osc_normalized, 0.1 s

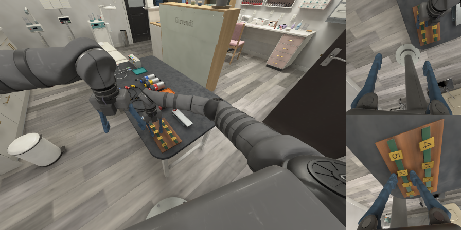R 526 -61 27, -22 -3 -97, 11 -99 0, 38. L 411 64 281, 0 0 -100, -24 -97 0, 124. Camera 95 -25 646, 64 -22 -74, -32 -95 0

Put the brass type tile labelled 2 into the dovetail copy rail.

[-0.002, 0.000, -0.003, 0.000, 0.004, -0.002, 0.55, 0.000, 0.000, 0.000, 0.000, 0.000, 0.000, -1.00]
